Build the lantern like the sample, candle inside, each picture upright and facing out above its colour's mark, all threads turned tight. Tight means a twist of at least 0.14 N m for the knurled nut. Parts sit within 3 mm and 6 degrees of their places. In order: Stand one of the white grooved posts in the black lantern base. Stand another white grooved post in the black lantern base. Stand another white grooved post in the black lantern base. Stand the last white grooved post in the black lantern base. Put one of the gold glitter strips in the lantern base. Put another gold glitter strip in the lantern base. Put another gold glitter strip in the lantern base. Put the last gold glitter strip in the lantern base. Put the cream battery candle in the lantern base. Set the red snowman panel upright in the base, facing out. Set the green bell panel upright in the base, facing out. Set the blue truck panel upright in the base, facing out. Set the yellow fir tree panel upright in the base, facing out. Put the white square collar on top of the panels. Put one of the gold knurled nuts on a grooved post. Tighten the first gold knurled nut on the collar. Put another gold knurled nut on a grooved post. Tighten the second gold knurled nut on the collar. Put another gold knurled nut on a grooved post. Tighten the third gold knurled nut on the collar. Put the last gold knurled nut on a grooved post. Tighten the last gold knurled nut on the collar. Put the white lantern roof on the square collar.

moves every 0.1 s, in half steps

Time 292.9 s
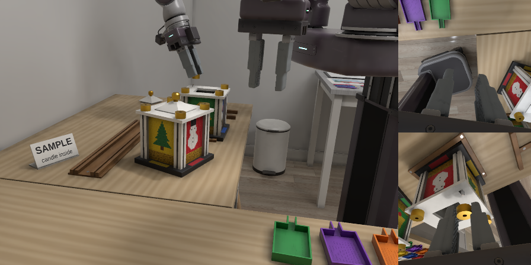C518 R499541498538590477552499585021e521436519 L527527391500600501410500544032e558411414

hold
R501498502
hold
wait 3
R500500503
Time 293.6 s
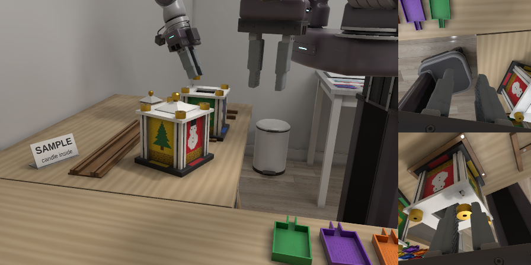C518 R499541498538590478552499585021e520436519 L527527391500600501410500544032e558411414

hold
R501498502
hold
hold
R497506505
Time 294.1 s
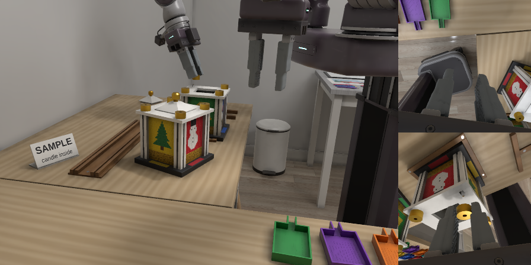C518 R499542499538590478552499585021e520436519 L527527391500600501410500544032e558411414

R490514510
R490516510498500501500
R495514507
R500512503
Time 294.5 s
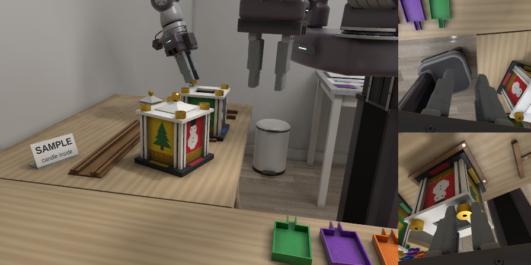C518 R497545500538590477552500585021e518439520 L527527391500600501410500544032e558411414

R501508502
R501504502
hold
hold
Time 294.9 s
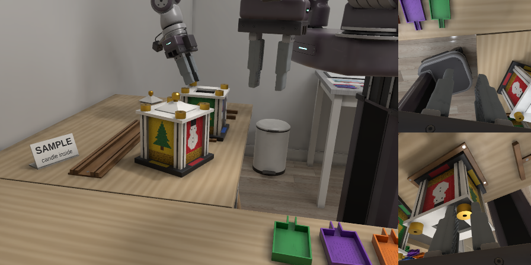C518 R497546500537590477552500585021e518440520 L527527391500600501410500544032e558411414

R501498502500500500510
hold
hold
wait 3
R503500500501496504500
